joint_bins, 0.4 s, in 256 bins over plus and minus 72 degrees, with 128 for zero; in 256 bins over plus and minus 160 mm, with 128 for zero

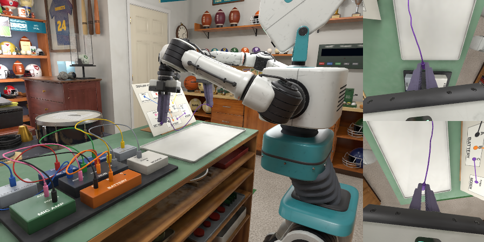R joints 112 25 -104 64 -77 104 -36, 554 -238 164, -6 -19 -98, 95 -30 0, 10. L joints 114 15 -112 64 -68 96 -32, 546 151 142, -4 17 -98, -97 -23 0, 11. Torso joints 337. Base. Camera -145 890 380, 60 -76 -23, -78 -62 1

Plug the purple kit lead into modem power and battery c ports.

132 126 136 132 140 124 175 0 134 147 136 136 135 119 143 0 128 128 128 128
